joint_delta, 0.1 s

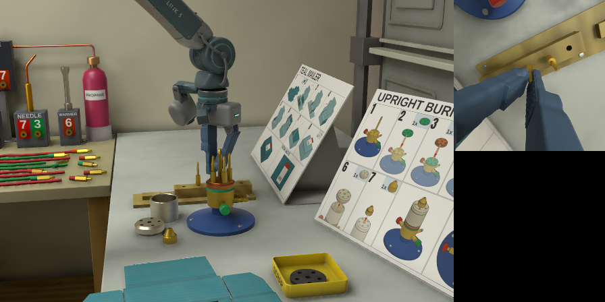R joints 0 60 74 0 47 -25, 703 2 66, 0 0 -100, -42 91 0, 3. Torso joints 229. Base. Camera 97 -1012 427, 52 82 -26, 84 -54 -1

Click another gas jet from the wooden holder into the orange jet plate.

R500489504500507500497 B500500500
